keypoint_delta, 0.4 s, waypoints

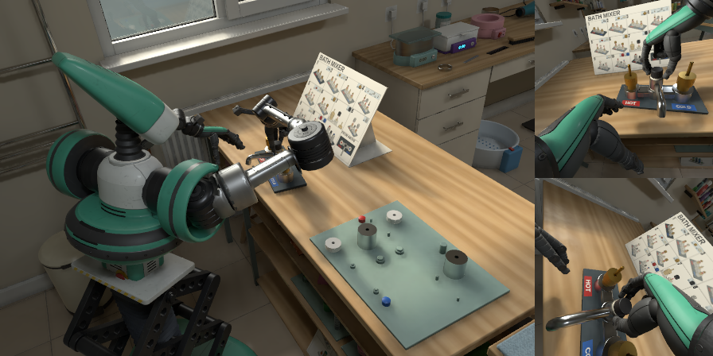R -50 819 1342, -1 100 -1, 32 1 95, 34, tips 15 22 125, 23 71 125, 7 72 126, -10 40 64, -21 38 58. L -218 855 1362, 36 89 -29, -70 5 -72, 96, tips 15 12 123, 21 -106 124, 4 -106 125, -13 -107 122, -28 -104 102. Base. Camera 927, -6 58 81, 100 10 0

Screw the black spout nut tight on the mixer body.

R503498501541501499458500503t500500500m500500500r500500502l500501501 L500499500501499501500499501
